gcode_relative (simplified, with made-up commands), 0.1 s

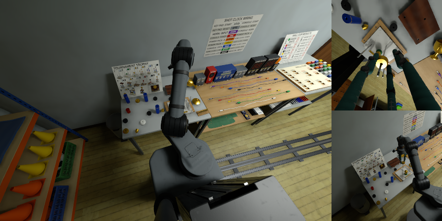R 593 -149 972, -11 1 -99, 99 -4 -11, 51. Base. Head -17 56. Camera 8 148 1614, 53 -16 -83, -29 -96 0

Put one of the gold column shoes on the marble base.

G91 G1 X0.5 Y0.0 Z-11.9 A-0.1 B2.1 C0.0 S49.2
